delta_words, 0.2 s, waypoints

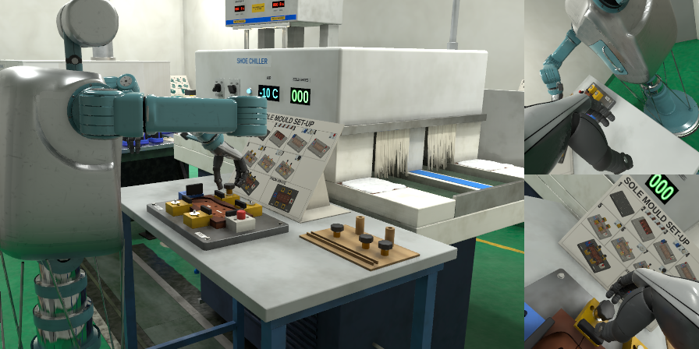R -95 359 1424, 0 100 0, 82 0 57, 45, tips 14 17 124, 24 77 125, 7 77 125. L -432 289 1634, 0 100 0, -40 0 92, 64, tips 15 -7 124, 21 -87 126, 4 -86 125. Base. Camera 442, 0 23 97, 100 -1 0

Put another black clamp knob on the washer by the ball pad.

R right 3 up 3 near 3 close 1t500500500i500499500m500500500 L right 0 open 1t500500500i500500500m500500500 B500500500
